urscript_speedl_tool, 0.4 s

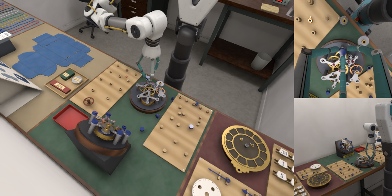R 55 608 606, 0 100 -1, 95 -1 -32, 25, tips 0 -19 199, 17 9 200, -16 9 200. Camera 1547, 6 79 61, 100 -8 0

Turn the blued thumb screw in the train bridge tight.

speedl(in_tool([-0.002, -0.002, 0.002, 0.00, 0.00, 0.00]), a=5)
rq_move(218)
set_thumb([0.000, 0.000, 0.000])
set_index([0.000, 0.000, 0.000])
set_middle([0.000, 0.000, 0.000])
